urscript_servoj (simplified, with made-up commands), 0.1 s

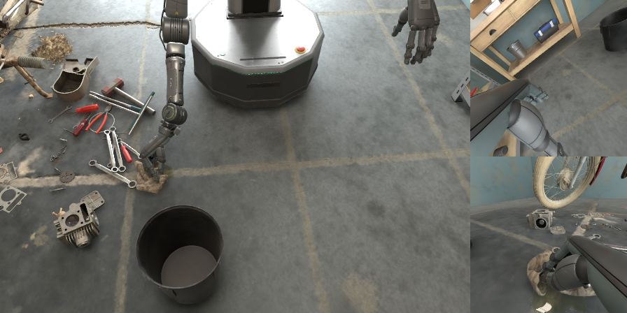R joints 6 9 57 -51 -31 129, 587 -445 23, 58 10 -81, 24 -97 6, 0, tips 20 50 149, 30 62 150, 7 58 149, -12 52 66, -26 50 60. L joints 2 59 143 45 -90 44, 447 408 472, 0 0 -100, -100 0 0, 114, tips 18 13 147, 25 -124 148, 5 -125 149, -15 -125 145, -33 -123 122. Torso joints 257. Camera 1344 -204 1208, -57 5 -82, 8 100 0
right: servoj([0.0964, 0.1631, 0.9945, -0.8943, -0.5486, 2.2567])
right: rq_move(255)
right: set_thumb([0.020, 0.050, 0.149])
right: set_index([0.030, 0.062, 0.150])
right: set_middle([0.007, 0.058, 0.149])
right: set_ring([-0.012, 0.052, 0.066])
right: set_little([-0.026, 0.050, 0.060])
left: servoj([0.0433, 1.0384, 2.4874, 0.7822, -1.5621, 0.7632])
left: rq_move(0)
left: set_thumb([0.018, 0.013, 0.147])
left: set_index([0.025, -0.124, 0.148])
left: set_middle([0.005, -0.125, 0.149])
left: set_ring([-0.015, -0.125, 0.145])
left: set_little([-0.033, -0.123, 0.122])
set_torso([0.257])

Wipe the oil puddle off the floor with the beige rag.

right: servoj([0.1759, 0.1557, 0.8916, -0.9373, -0.5438, 2.3112])
right: rq_move(254)
right: set_thumb([0.023, 0.090, 0.128])
right: set_index([0.022, 0.038, 0.140])
right: set_middle([0.005, 0.040, 0.138])
left: servoj([0.0448, 1.0398, 2.4883, 0.7840, -1.5631, 0.7648])
